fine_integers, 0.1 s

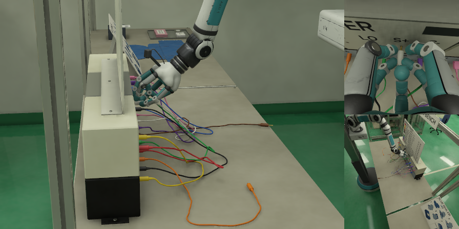R 639 -313 179, 74 6 -67, -49 -63 -60, 19, tips 0 -24 147, 23 -8 147, 4 6 141, 13 -17 93, -15 -5 146. Base. Camera 728 1259 716, -11 -93 -35, -99 12 0
63906,-31263,17936,-23254,10690,-9895,1946,0,-2432,14683,2329,-753,14717,431,611,14144,1276,-1715,9335,-1465,-466,14569,0,0,0

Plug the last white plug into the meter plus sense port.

64180,-31215,17811,-23237,10679,-9940,1700,0,-2447,14688,2337,-752,14713,-334,-178,13492,1250,-1734,9368,-286,123,13850,7,4,2
